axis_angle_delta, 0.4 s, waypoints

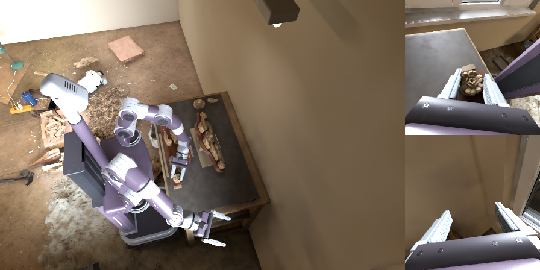R 413 -466 1196, 82 -39 -41, -47 -87 -11, 94. L 277 -39 863, -40 -68 -62, -86 51 0, 47. Base. Camera 252 -675 2302, 15 52 -84, 97 -25 1

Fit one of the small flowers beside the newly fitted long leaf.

right position: 0.0 0.0 0.0
left position: 0.0 0.0 -0.1; gripper: 6.2
base: 0.0 0.0 0.0
